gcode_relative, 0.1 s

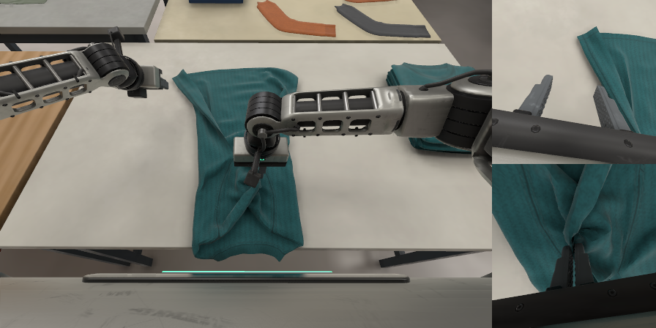R 363 -29 848, 0 1 -100, 0 100 1, 5. L 610 262 910, 65 -1 -76, -1 -100 0, 59. Base. Head 0 60. Camera 107 0 1338, 50 0 -87, 0 -100 0

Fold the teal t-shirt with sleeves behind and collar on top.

T1 G91 G1 X0.0 Y0.0 Z0.0 A0.0 B0.0 C0.0 S6.5
